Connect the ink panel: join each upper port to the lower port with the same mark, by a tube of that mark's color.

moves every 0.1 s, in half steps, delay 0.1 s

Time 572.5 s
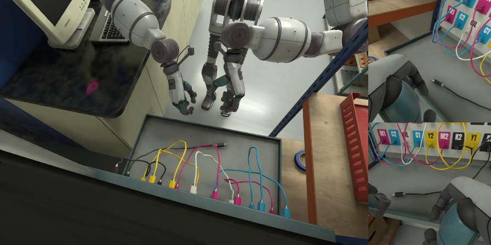C563 R503665352553584492476506403006t524539633i526577635m509554593e406582466 L527655348445579474432475569017t524468633i526416635m509445593e646624396

R570540429486478473500e555514421 L583560531489528476500
R556536424489482476500e559492407 L583560529489528476500
R538530419491488484500e564470399 L578556528490526478500
R518522414495494491500e567454396 L567548523493522481500
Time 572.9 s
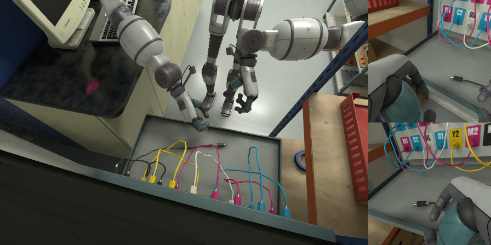C563 R517673337569572495492502400006t524539633i526577635m509554593e417583449 L544667354455586477444493583017t524468633i526416635m509445593e665616401

R504516416 L548536518494516487500
R496512424 L530522510498510492500
R495508445 L514508505
R497504466 L502502501
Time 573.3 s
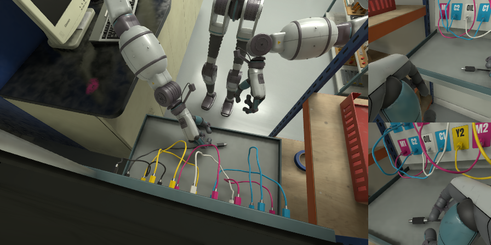C563 R518676321571570496494500400006t524539633i526577635m509554593e432572428 L554674357460589479453500588017t524468633i526416635m509445593e675611404

hold
hold
R498500501498500501500
hold
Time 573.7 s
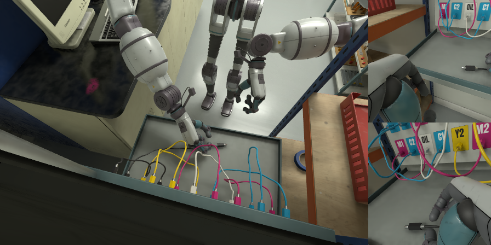C563 R518676318571571496493500400006t524539633i526577635m509554593e436569424 L554674358460589479453500588017t524468633i526416635m509445593e676610405

hold
hold
hold
R501502502
hold
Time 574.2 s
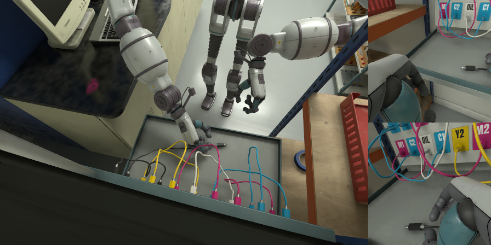C563 R518676318571571495494500400006t524539633i526577635m509554593e436570424 L554674358460589479453500588017t524468633i526416635m509445593e676610404

hold
hold
R506510490500504500500
R510520483500508500500
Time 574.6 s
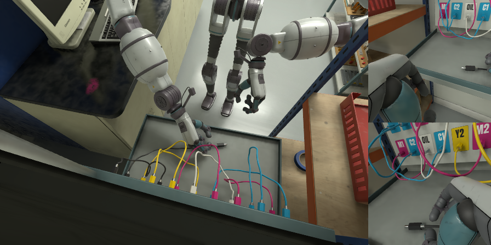C563 R518677318571571495493500400006t524539633i526577635m509554593e436571424 L554674358460589479453500588017t524468633i526416635m509445593e676610405

R513530480500508500500
R509532479500508500500
R506528486
R503522495
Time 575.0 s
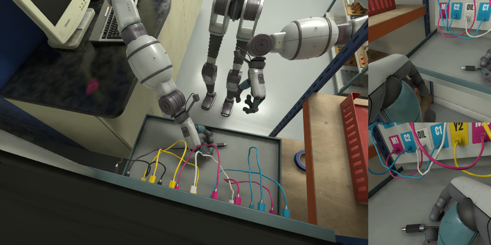C563 R520682314571570492488500401006t524539633i526577635m509554593e439579425 L554674357460589479453500588017t524468633i526416635m509445593e676610404

R500514500
Rt499500501
Rm500500501
Rt498500501m500500502
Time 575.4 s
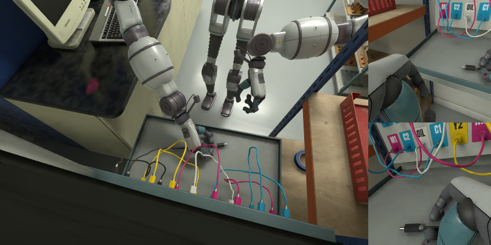C563 R520683313570571491488500401006t525539632i527577635m509554592e441580424 L554674358460589479453500588017t524468633i526416635m509445593e676610405

Ri500499500m500500501
Rt498504501i500496501
hold
Ri500495500
Rt498503500i500495500
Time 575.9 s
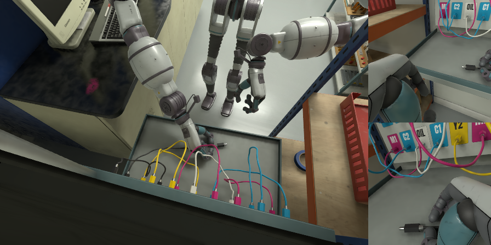C563 R520683313570571491488500401002t526542633i527574635m509554592e440580424 L554674358460589479453500588017t524468633i526416635m509445593e676610405

Rt498503500i500495500
Ri500495500
Rt498503500i501495500
Rt498503500i501495500
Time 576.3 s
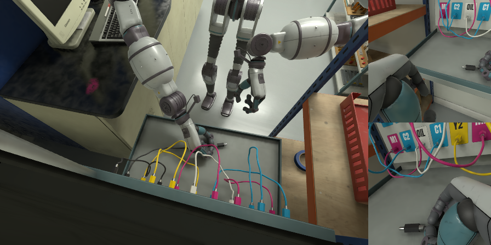C563 R520683313570571491488500401000t526545633i527569635m509554592e440581425 L554674358460589479453500588017t524468633i526416635m509445593e676610405

Rt498504500i501495499
hold
Rt498504500i500499499
Rt499508496i502491495m500500499
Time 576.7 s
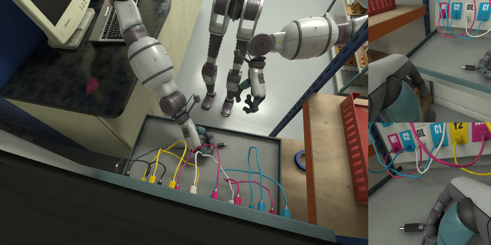C563 R520683313570571491488500401000t526546633i528565636m508554592e440581425 L554674358460589479453500588017t524468633i526416635m509445593e676610405

Rt501518490i504482488m500500496
Rt502525484i505475481
Rm500500496 L499500498
R501512502m500500496
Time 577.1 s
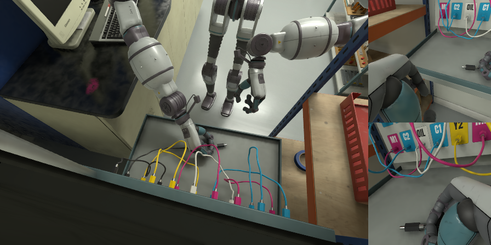C563 R520683313570571491488499401000t526547633i528565635m508554589e440581425 L554674358460589479453500588017t524468633i526416635m509445593e676610405

Rm500500496
Rm500500496
R501510502m500500496
R501500502m501500496
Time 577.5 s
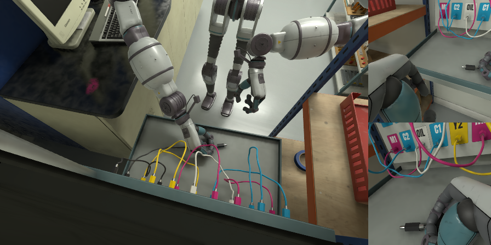C563 R520683313570570491488500401000t526547633i528565635m508555584e440581425 L554674358460589479453500588017t524468633i526416635m509445593e676610405

R501488502m501500496
R500474500m500501497
R500464500t502524485i505476482m500501498
R501476502t502520488i505479485m500501498
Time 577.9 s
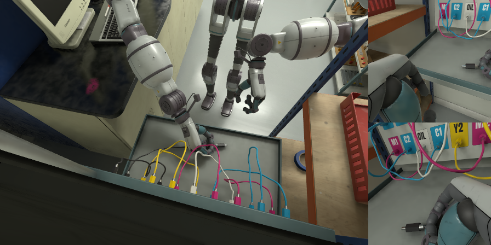C563 R520679313570571491488500401000t526547633i528565636m509555579e438580425 L554674357460589479453500588017t524468633i526416635m509445593e676610404

R501494504t501517491i504483488m500501497
Rt500513493i503486491
Rt500512494i503487492m500500499
Rm500500501
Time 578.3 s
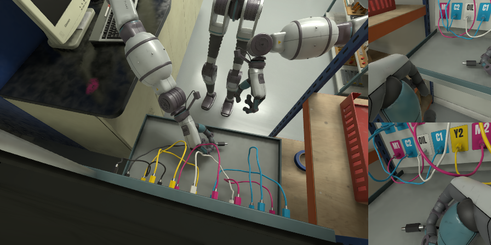C563 R520677313570571491488500401000t526547633i528565636m509556576e437578426 L554674357460589479453500588017t524468633i526416635m509445593e676610404

Ri503487491
hold
R501504502m500500501
hold
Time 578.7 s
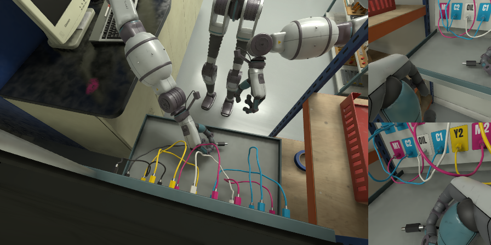C563 R520677313570570491488500401000t526547633i528565636m509556577e437578426 L554674358460589479453500588017t524468633i526416635m509445593e676610404

hold
hold
hold
R502498514500506500500
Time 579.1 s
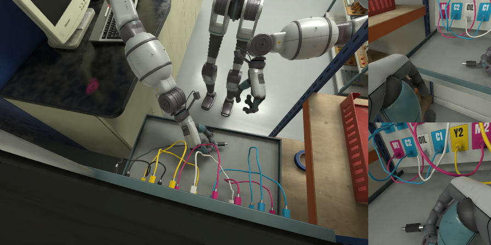C563 R520678314570570491488500401000t526547633i528565636m509556578e437578426 L554674357460589479453500588017t524468633i526416635m509445593e676610404

R502490529502512499500e458588580
R488480541501518498500t500514492i503486490e449608608
R480458539499524496500t501516491i504483488e456598610
R470452543501530496500t500515492i503484490e464590610
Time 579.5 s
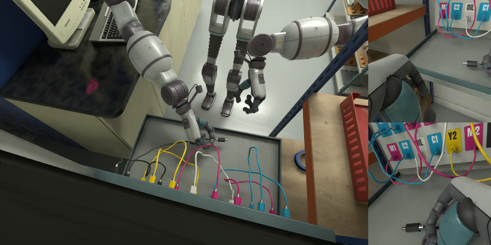C563 R519674319570570485479501402000t526547633i528565636m509556578e430592439 L554674357460589479453500588017t524468633i526416635m509445593e676610405

R465434537500534494500t501518490i504482487e476582608
R456420529500538494500t501520488i504480485e483566596
R451418526500540494500t502523486i505478483e488548576
R450416522500542494500t503525484i506476481e488530555
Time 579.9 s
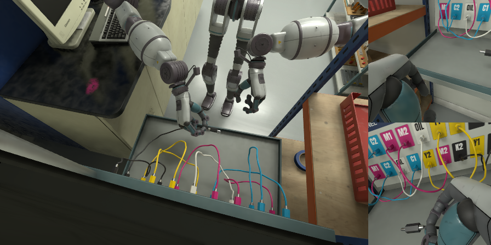C563 R511659325566568469455503411000t526547633i528564636m509556578e424608460 L554674357460589479453500588017t524468633i526416635m509445593e676610404

R451414518500542494500t503526483i506475479e492518539
R454416515500540494500i506475480e495510526
R456416512500540494500e497504513
R455416508501540496500e498500501
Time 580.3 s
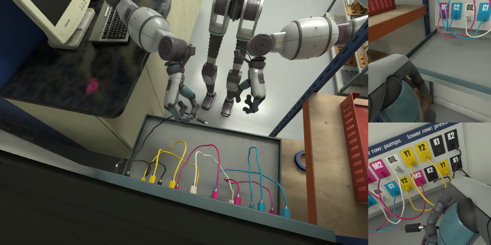C563 R499641329557565451431506428000t526548633i528565636m509556578e422612470 L554674358460589479453500588017t524468633i526416635m509445593e676610405

R452416507503540495500e501496489
R453418503503540495500e503492481
R453422496503540495500e509490471
R456438485503538495500e517492462
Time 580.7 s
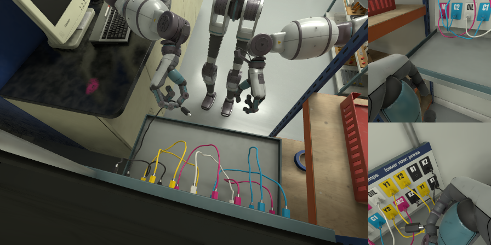C563 R488623329543564437414509450000t526548633i528565636m509556578e421611469 L554674358460589479453500588017t524468633i526416635m509445593e676610405

R459464470503538495500e527500453
R461494455501540496500e539506446
R466520443503540495500e550514441
R467532434501540496500e560512438
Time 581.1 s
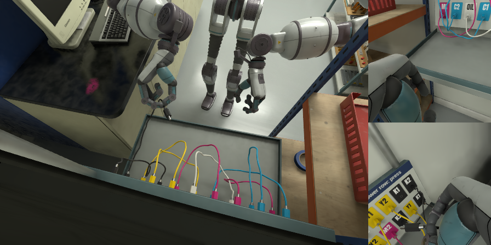C563 R478617323527563427404514476000t526548633i528565636m509556578e426611461 L554674358460589479453500588017t524468633i526416635m509445593e676610405

R467536432501540496500e563510435
R467536434501540496500e567506434
R467538434503540495500e568502431
R469534434503538497500e570494429
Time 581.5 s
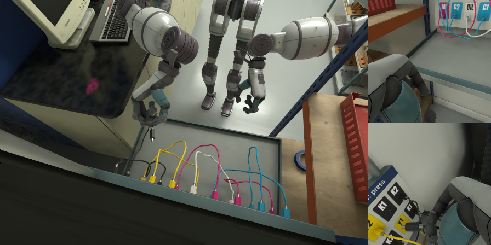C563 R469624309509563423402518504000t526548633i528565636m509556578e438613449 L554674358460589479453500588017t524468633i526416635m509445593e675610405

R474532435501536498500e568488431
R481528439501530498500e563482437
R487522445501522498500e555478445
R492514455500514500500e544480455
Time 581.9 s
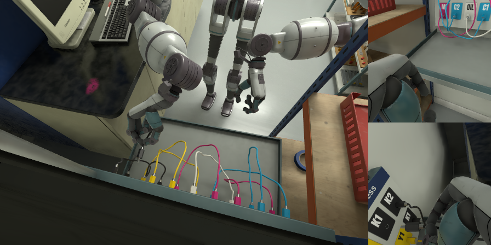C563 R462630296492565424406521527000t526548633i528565636m509556578e451612436 L554674357460589479453500588017t524468633i526416635m509445593e675610404

R497510468500508500500
R503508481
R501500489500502500500t503525484
Rt502521487i505479484m500500499
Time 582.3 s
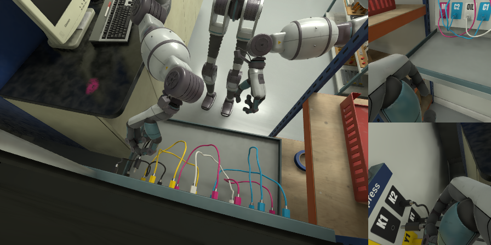C563 R461632290489565425408521532000t526548633i528565636m509556578e458609429 L554674358460589479453500588017t524468633i526416635m509445593e675610405

Rt501517490i504482487m500501497
Rt500514493i503485490
Rt500512493i503486491m500499500
Rm500499502
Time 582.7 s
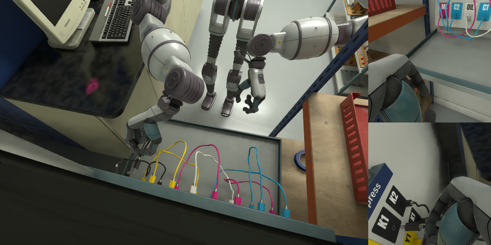C563 R461632290488565425408521533000t526547633i528565636m509557575e458608429 L554674358460589479453500588017t524468633i526416635m509445593e676610405

R501498498
hold
Rm500500501
hold
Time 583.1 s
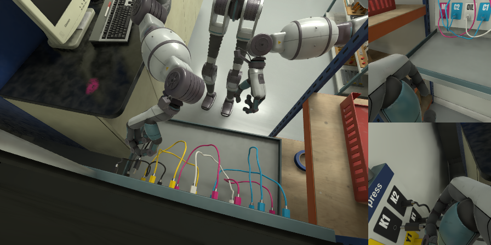C563 R461632290488565425408521533000t526547633i528565636m509556578e459608428 L554674358460589479453500588017t524468633i526416635m509445593e676610405

hold
hold
R496498493506500498500
R494496485510498497500
R493494481512498497500t500514493i503485490
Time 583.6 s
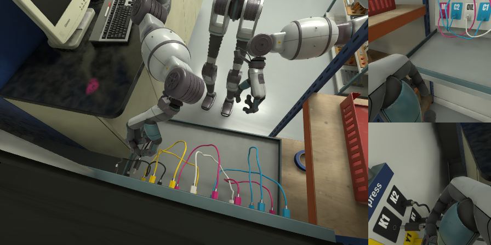C563 R461632289488566426408521533000t526547633i528565636m509556578e459608428 L554674358460589479453500588017t524468633i526416635m509445593e676610405

R493498483510498499500t500513493i503486491
R494498487
R498500492502500499500
R496504495
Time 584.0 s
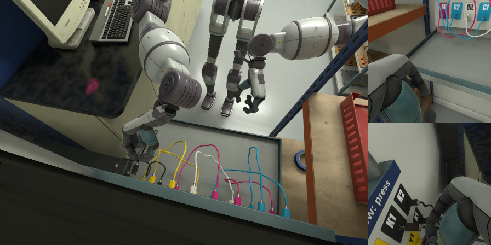C563 R460631286490571430408520533000t526547633i528565636m509556578e461604424 L554674357460589479453500588017t524468633i526416635m509445593e676610405

R496502495
R495506495
R497504497
R497502497
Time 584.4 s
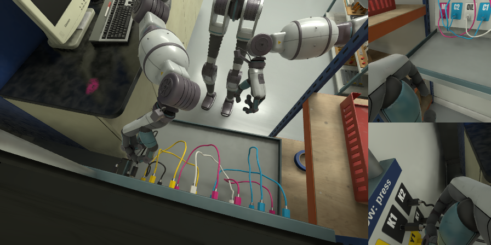C563 R459632285490571430408520533000t526547633i528565636m509556578e462603423 L554674358460589479453500588017t524468633i526416635m509445593e676610405

R499500496
R499500496
hold
hold
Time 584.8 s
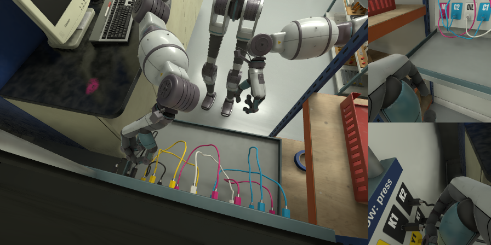C563 R459632284490571430408520533000t526547633i528565636m509556578e462603423 L554674358460589479453500588017t524468633i526416635m509445593e676610405

hold
R499500498
R500500492
R498500486
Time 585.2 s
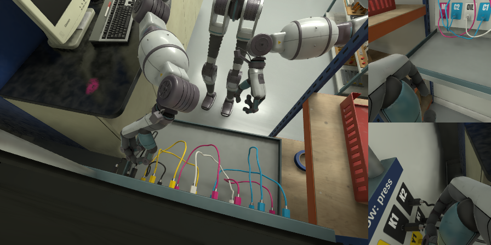C563 R459632284490571430408520533000t526547633i528565636m509556578e463603423 L554674358460589479453500588017t524468633i526416635m509445593e676610405

R498500484
R496502487
R496500487
R496500485t501515492i504484489
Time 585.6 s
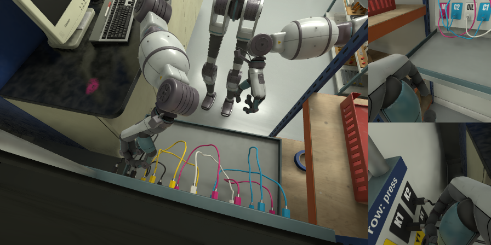C563 R458632281490571430408520533000t526547633i528565636m509556578e464601421 L554674358460589479453500588017t524468633i526416635m509445593e676610405

R495502483t501518490i504482487
R495502481t502520488i505480485
R494502479t502522486i505477483 L499502496500500500500
R494502477t503525485i506475481
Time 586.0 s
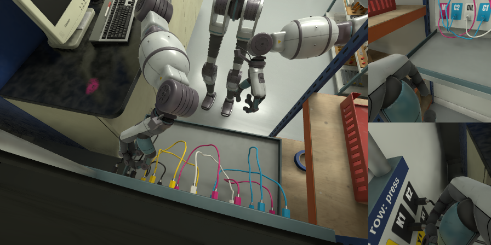C563 R458632280490571430408520533000t526548633i528565636m509556578e466600420 L554674358460589479453500588017t524468633i526416635m509445593e676610405

R493502475t503526484i506475480
R493502473
Rt503525484 L499506496
hold
hold
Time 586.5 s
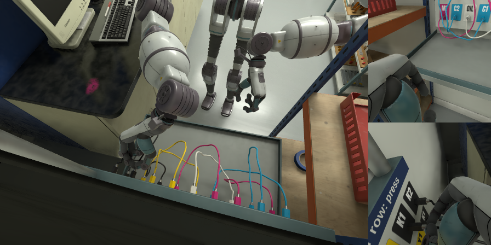C563 R458632280490570430408520533000t526548632i528565635m509556578e466600420 L554673358460589478453500588017t524468633i526416635m509445593e676610405

R494502477t503525485i506474481
R493502483
R494502487
R498502492
R499502498
